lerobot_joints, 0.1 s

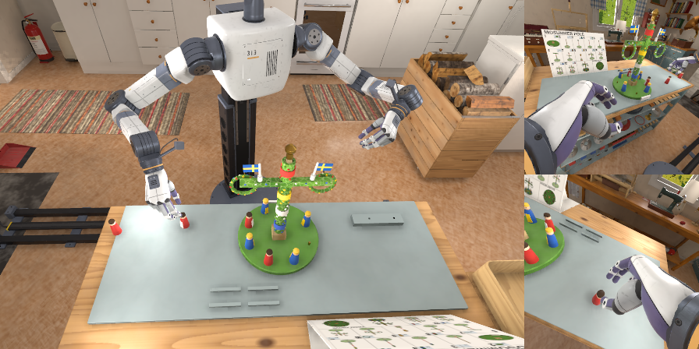R joints -30 53 32 121 55 -61 37, 428 -447 116, 13 29 -95, 93 -38 2, 38, tips 15 20 124, 24 74 126, 6 73 125, -10 40 66, -21 39 60. L joints 23 50 -10 100 104 -75 -1, 493 229 215, -30 -65 -70, -84 53 -13, 36, tips 15 -21 125, 24 -73 125, 6 -72 125, -10 -40 66, -22 -39 59. Torso joints 737. Base. Camera 1055 -495 891, -60 34 -72, 45 89 4
{"right_j1.pos": -30.3, "right_j2.pos": 52.9, "right_j3.pos": 31.5, "right_j4.pos": 120.6, "right_j5.pos": 54.5, "right_j6.pos": -60.7, "right_j7.pos": 36.9, "right_grip.pos": 40, "right_thumb_x.pos": 15.1, "right_thumb_y.pos": 20.2, "right_thumb_z.pos": 124.4, "right_index_x.pos": 24.0, "right_index_y.pos": 73.5, "right_index_z.pos": 125.9, "right_middle_x.pos": 5.9, "right_middle_y.pos": 73.4, "right_middle_z.pos": 125.4, "right_ring_x.pos": -9.8, "right_ring_y.pos": 40.3, "right_ring_z.pos": 66.0, "right_little_x.pos": -21.5, "right_little_y.pos": 39.2, "right_little_z.pos": 59.6, "left_j1.pos": 23.0, "left_j2.pos": 49.6, "left_j3.pos": -9.7, "left_j4.pos": 100.3, "left_j5.pos": 104.5, "left_j6.pos": -74.7, "left_j7.pos": -0.5, "left_grip.pos": 37, "left_thumb_x.pos": 15.0, "left_thumb_y.pos": -21.5, "left_thumb_z.pos": 124.7, "left_index_x.pos": 23.9, "left_index_y.pos": -72.6, "left_index_z.pos": 125.3, "left_middle_x.pos": 6.4, "left_middle_y.pos": -72.2, "left_middle_z.pos": 125.1, "left_ring_x.pos": -9.9, "left_ring_y.pos": -40.1, "left_ring_z.pos": 65.9, "left_little_x.pos": -21.6, "left_little_y.pos": -39.0, "left_little_z.pos": 59.1, "t1.pos": 736.6, "forward.pos": 0.0, "left.pos": 0.0, "turn_left.pos": 0.0}

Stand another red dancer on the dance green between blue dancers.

{"right_j1.pos": -29.8, "right_j2.pos": 51.8, "right_j3.pos": 29.0, "right_j4.pos": 119.7, "right_j5.pos": 51.9, "right_j6.pos": -60.0, "right_j7.pos": 37.8, "right_grip.pos": 40, "right_thumb_x.pos": 15.1, "right_thumb_y.pos": 20.1, "right_thumb_z.pos": 124.4, "right_index_x.pos": 24.1, "right_index_y.pos": 73.1, "right_index_z.pos": 126.0, "right_middle_x.pos": 5.8, "right_middle_y.pos": 73.4, "right_middle_z.pos": 125.4, "right_ring_x.pos": -9.9, "right_ring_y.pos": 39.6, "right_ring_z.pos": 65.4, "right_little_x.pos": -20.9, "right_little_y.pos": 39.3, "right_little_z.pos": 59.0, "left_j1.pos": 23.1, "left_j2.pos": 49.6, "left_j3.pos": -9.7, "left_j4.pos": 100.2, "left_j5.pos": 104.5, "left_j6.pos": -74.8, "left_j7.pos": -0.6, "left_grip.pos": 37, "left_thumb_x.pos": 15.1, "left_thumb_y.pos": -22.0, "left_thumb_z.pos": 124.8, "left_index_x.pos": 23.9, "left_index_y.pos": -72.6, "left_index_z.pos": 125.3, "left_middle_x.pos": 6.4, "left_middle_y.pos": -71.7, "left_middle_z.pos": 125.4, "left_ring_x.pos": -9.9, "left_ring_y.pos": -40.1, "left_ring_z.pos": 65.8, "left_little_x.pos": -21.4, "left_little_y.pos": -39.0, "left_little_z.pos": 58.7, "t1.pos": 736.6, "forward.pos": 0.1, "left.pos": 0.2, "turn_left.pos": 0.0}
